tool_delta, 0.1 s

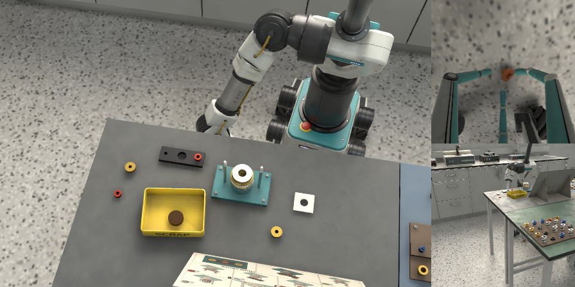R 202 1981 721, 0 100 0, -59 0 80, 62, tips 0 -39 199, 32 18 199, -32 18 199. Base. Camera 2065, -1 87 49, 100 1 0

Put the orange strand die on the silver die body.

R499503531500500501502t500500500i501501500m499502500
